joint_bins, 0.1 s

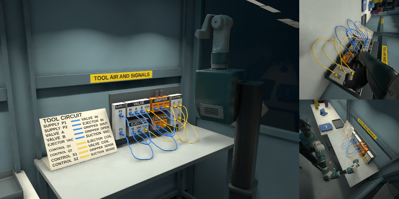R joints -30 49 55 99 94 -76 -117, 381 -550 253, 66 -32 -68, 30 94 -16, 15, tips 17 26 106, 17 68 108, 7 44 74, -10 40 66, -21 40 59. Torso joints 852. Base. Camera -340 1050 661, 58 -79 -21, -81 -59 1

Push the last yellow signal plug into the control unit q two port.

done
